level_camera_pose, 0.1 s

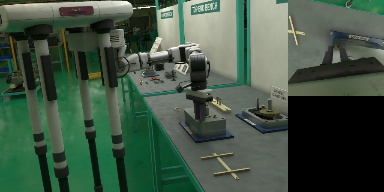R 196 392 1172, 0 100 0, -51 0 86, 21. Base. Camera 1309, -2 23 97, 100 9 0
R549598543500600500449500586021 B500500500

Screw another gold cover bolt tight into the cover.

R549598543500600500413500550021
